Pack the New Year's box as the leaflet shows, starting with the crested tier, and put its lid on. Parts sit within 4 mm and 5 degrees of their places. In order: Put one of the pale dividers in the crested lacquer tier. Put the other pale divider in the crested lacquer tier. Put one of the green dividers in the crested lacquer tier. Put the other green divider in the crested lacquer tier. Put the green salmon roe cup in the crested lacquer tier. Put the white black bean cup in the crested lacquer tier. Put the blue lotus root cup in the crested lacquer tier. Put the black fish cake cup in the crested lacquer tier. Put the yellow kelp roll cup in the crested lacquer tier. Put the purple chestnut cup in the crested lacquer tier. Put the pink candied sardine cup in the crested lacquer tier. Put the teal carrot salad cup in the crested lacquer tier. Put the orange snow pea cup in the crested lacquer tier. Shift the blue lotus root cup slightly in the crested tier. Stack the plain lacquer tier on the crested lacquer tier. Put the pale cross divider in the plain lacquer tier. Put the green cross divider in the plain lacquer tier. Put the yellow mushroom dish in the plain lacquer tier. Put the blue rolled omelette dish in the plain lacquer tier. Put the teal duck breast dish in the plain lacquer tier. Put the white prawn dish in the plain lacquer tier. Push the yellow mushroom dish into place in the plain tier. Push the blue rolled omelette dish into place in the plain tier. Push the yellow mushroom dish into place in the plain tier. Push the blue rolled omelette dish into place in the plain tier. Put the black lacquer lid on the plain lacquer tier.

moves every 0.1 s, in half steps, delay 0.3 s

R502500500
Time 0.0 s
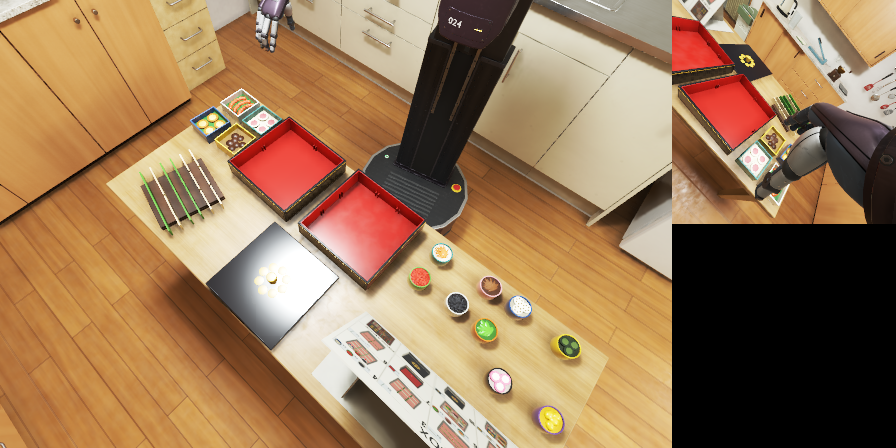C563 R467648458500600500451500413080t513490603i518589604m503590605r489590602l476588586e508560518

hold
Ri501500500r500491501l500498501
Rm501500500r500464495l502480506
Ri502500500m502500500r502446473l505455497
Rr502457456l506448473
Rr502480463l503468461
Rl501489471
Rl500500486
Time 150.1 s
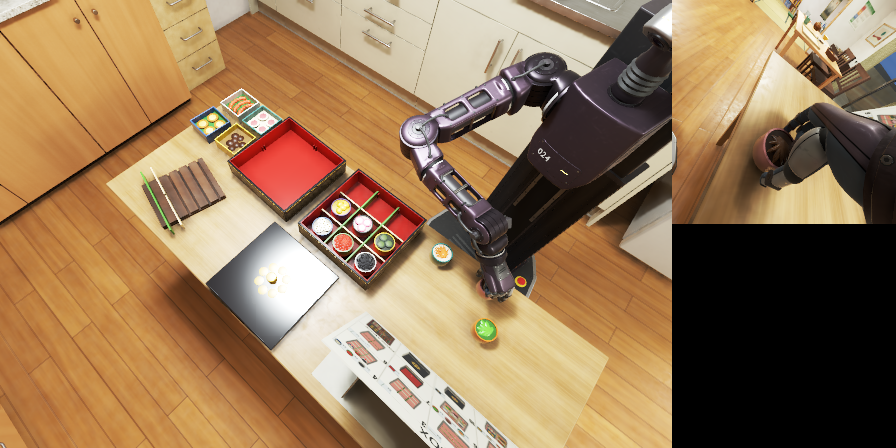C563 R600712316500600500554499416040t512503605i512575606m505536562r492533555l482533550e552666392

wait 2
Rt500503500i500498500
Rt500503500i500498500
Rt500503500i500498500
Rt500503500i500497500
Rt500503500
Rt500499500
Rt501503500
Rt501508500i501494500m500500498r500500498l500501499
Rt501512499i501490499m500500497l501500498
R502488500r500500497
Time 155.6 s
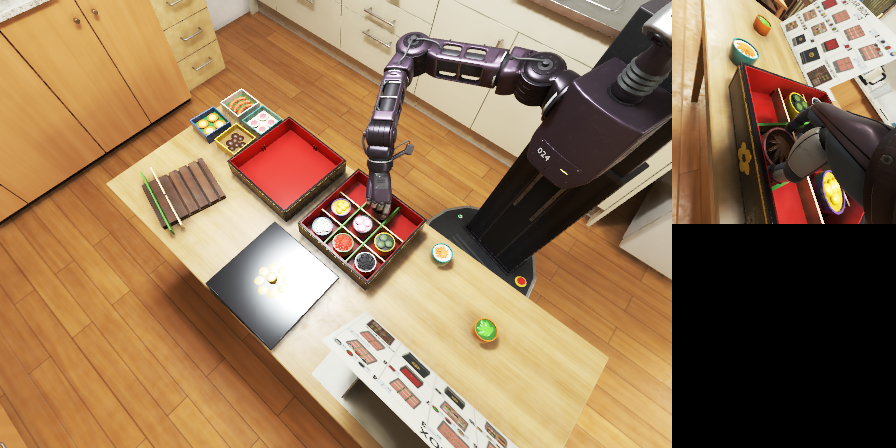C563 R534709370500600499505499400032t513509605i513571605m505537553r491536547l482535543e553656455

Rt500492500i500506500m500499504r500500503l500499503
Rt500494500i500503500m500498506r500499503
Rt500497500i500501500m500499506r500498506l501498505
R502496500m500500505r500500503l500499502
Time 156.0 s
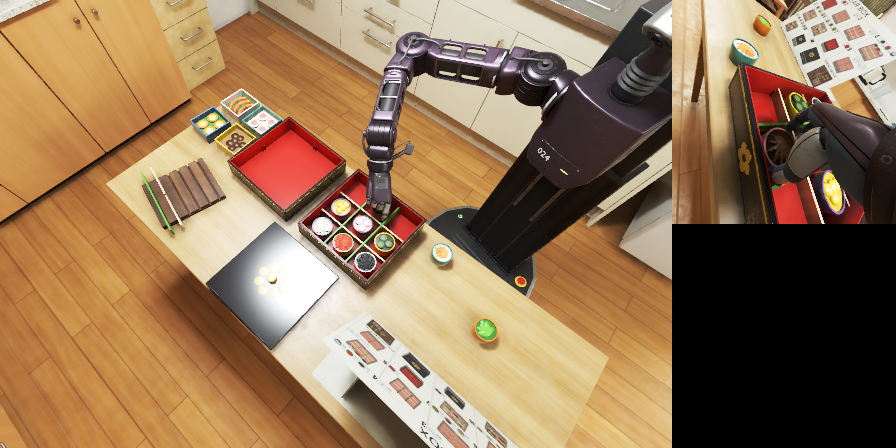C563 R534709370500600499505499400040t512504605i513576605m505537553r491536547l482535543e553656455

R502478498m500501504r500500503
R504458497r500500502l500500501
R512436489
R526428478r500500502
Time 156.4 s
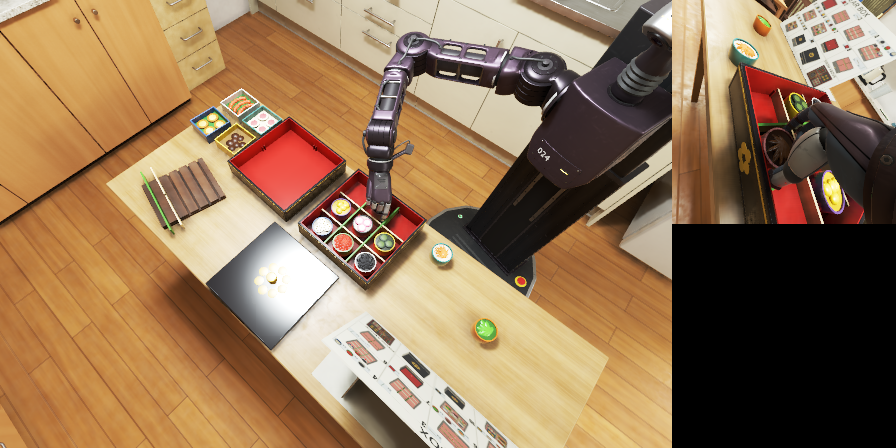C563 R534708370500600499505499400043t512501605i513577605m505536561r492535552l482533547e553656455

R552442457l500500501
R575466436r500500501l500500501
R587486425
R590498422l501500501e476502431
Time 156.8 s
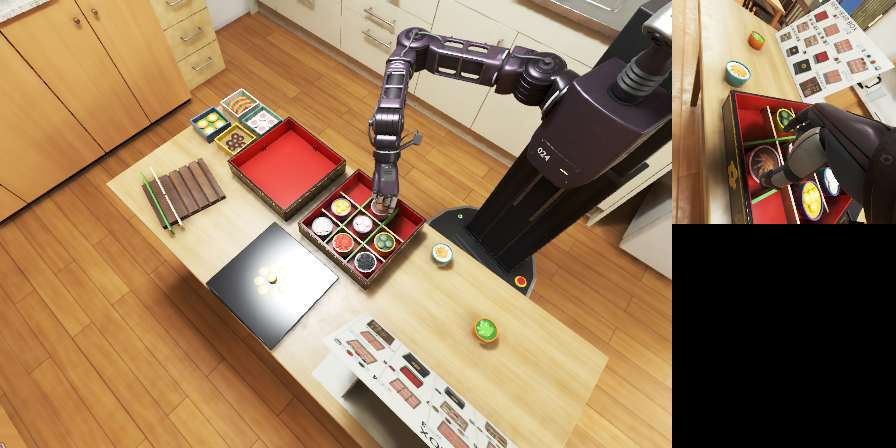C563 R539695366499600499504499400043t513501605i513577605m505537562r492534555l482533548e552652453

R587504427e477502429
R585506429500500498500
R578514435
R568524443
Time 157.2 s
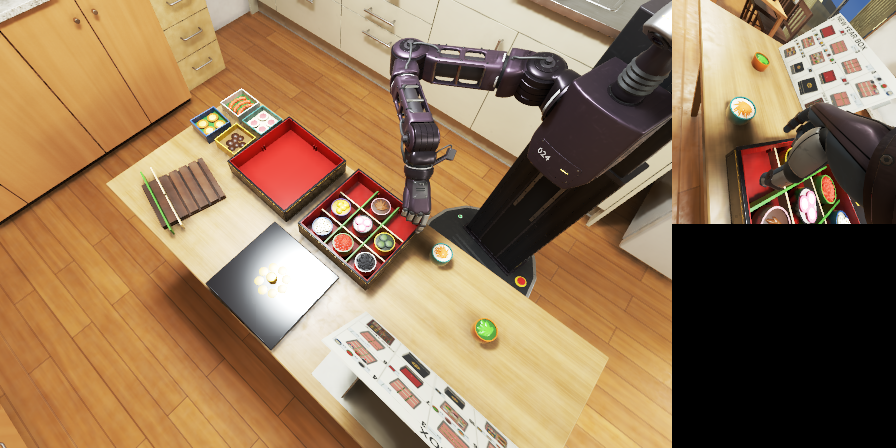C563 R557694350499600500505500400043t513501605i513577605m505537562r492534555l482533549e547652440

R549532459
R530534476500500500500
R513524491
hold
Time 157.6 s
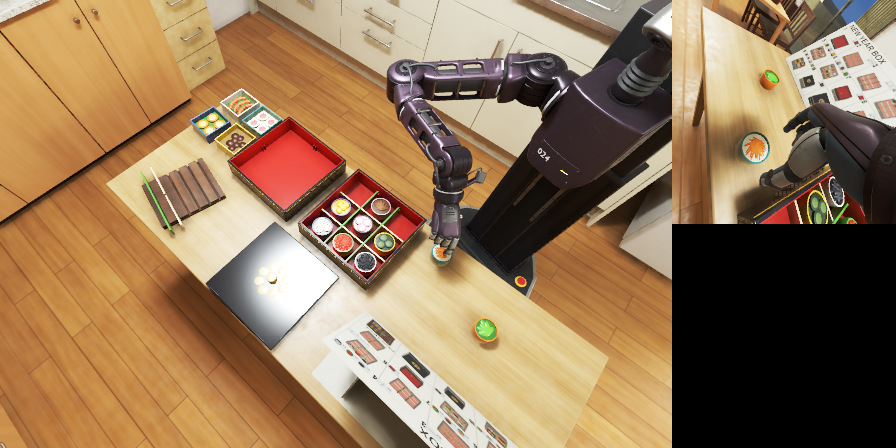C563 R571698339500600500505500400043t513501605i513577605m505537562r492534555l482533549e545656425

R502500500
hold
hold
R502512500
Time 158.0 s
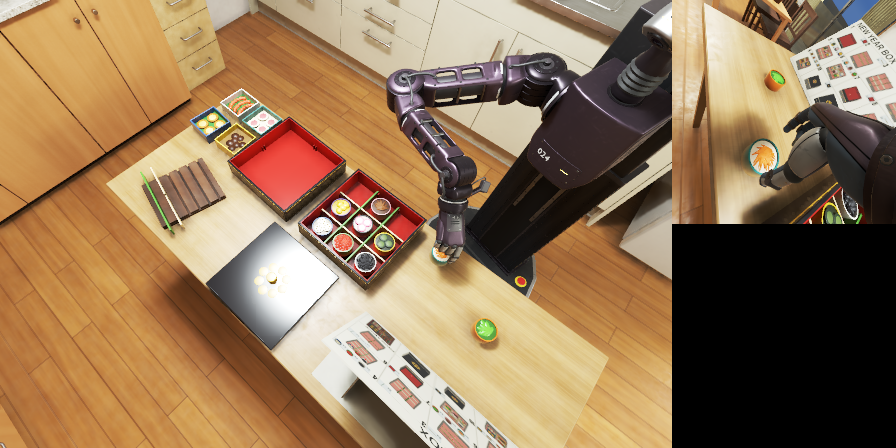C563 R572701338500600500504500400043t513501605i513577605m505537562r492534555l482533549e545659423

R502526500
R500536500
R500540500
R500538500
R502530500
